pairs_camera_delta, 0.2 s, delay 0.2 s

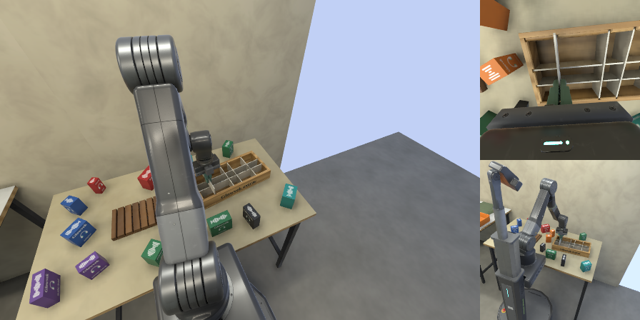R -145 89 875, -1 72 70, 86 -35 37, 2. Base. Camera 769, 0 -72 -70

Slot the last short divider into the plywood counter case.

position x=+0 y=+17 z=+17 rotation rx=-0.1 ry=+0.0 rz=+0.0 grip=-2 | base forward=+0 left=+0 turn_left=+0.0
